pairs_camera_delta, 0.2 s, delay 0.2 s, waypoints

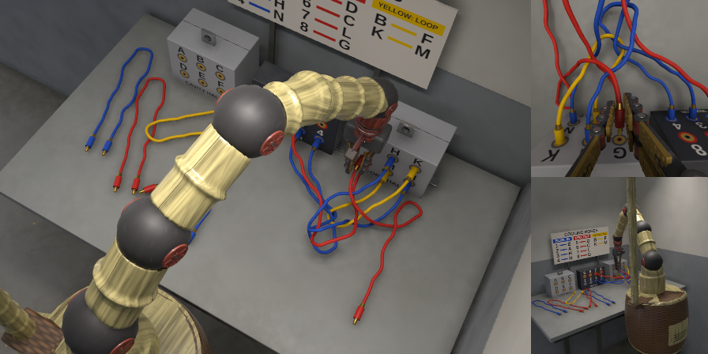R 220 -28 1522, -2 47 88, -87 -44 22, 15. Base. Camera 1450, 2 -50 -87

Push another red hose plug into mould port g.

position x=+7 y=-1 z=+26 rotation rx=-1.0 ry=-0.7 rz=+0.6 grip=-15 | base forward=+0 left=+0 turn_left=+0.0
